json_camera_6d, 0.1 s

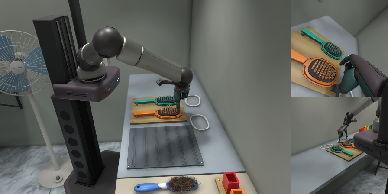R 164 38 1099, 6 87 49, 8 -50 86, 47, tips 15 5 125, 15 90 126, 7 44 69, -10 40 62, -21 40 55. Base. Camera 647, -6 -87 -49
{"arm": {"position": [0.164, 0.038, 1.099], "rotation": [-0.995, 0.010, 0.096, 0.079, -0.497, 0.864], "gripper": 0.047, "thumb": [0.015, 0.005, 0.125], "index": [0.015, 0.090, 0.126], "middle": [0.007, 0.044, 0.069], "ring": [-0.010, 0.040, 0.062], "little": [-0.021, 0.040, 0.055]}, "base": [0.000, 0.000, 0.000]}

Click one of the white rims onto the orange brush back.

{"arm": {"position": [0.174, 0.035, 1.088], "rotation": [-0.960, -0.088, 0.264, 0.273, -0.489, 0.828], "gripper": 0.060, "thumb": [0.015, -0.004, 0.124], "index": [0.015, 0.097, 0.126], "middle": [0.006, 0.044, 0.074], "ring": [-0.010, 0.041, 0.064], "little": [-0.021, 0.039, 0.057]}, "base": [0.000, 0.000, 0.000]}
